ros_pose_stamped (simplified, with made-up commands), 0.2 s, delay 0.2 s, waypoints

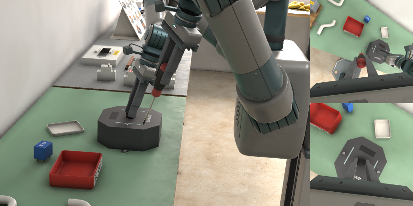R 462 -99 935, 29 10 -95, 35 -94 0, 31. L 353 99 1123, 31 -15 -94, 49 -82 29, 28. Base. Camera 276 1380 1512, 7 -94 -34, -99 -9 5
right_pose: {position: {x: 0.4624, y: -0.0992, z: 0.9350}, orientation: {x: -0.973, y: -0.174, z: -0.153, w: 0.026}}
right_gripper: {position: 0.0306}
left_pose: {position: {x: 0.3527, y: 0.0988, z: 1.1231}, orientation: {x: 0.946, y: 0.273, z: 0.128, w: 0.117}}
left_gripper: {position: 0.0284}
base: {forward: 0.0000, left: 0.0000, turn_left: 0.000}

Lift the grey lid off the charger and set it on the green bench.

right_pose: {position: {x: 0.4624, y: -0.0992, z: 0.9430}, orientation: {x: -0.973, y: -0.169, z: -0.155, w: 0.033}}
right_gripper: {position: 0.0206}
left_pose: {position: {x: 0.3532, y: 0.0983, z: 1.1229}, orientation: {x: 0.946, y: 0.274, z: 0.128, w: 0.118}}
left_gripper: {position: 0.0002}
base: {forward: -0.0001, left: -0.0002, turn_left: 0.000}
